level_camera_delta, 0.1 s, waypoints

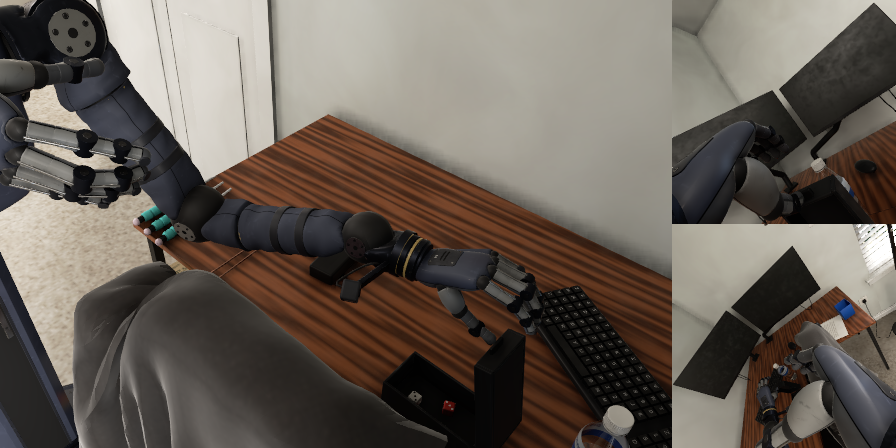R -181 260 443, 79 28 55, 48 27 -83, 96, tips 15 -12 123, 21 106 124, 4 106 125, -13 107 122, -28 104 102. L 233 600 502, 66 62 -42, -53 78 32, 54, tips 15 -13 124, 21 -82 125, 4 -82 125, -12 -83 122, -27 -85 109. Camera 860, 2 65 76, 100 -2 0

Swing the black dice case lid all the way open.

R500499500 L533494468504497505499t501500500i500500500m500501499
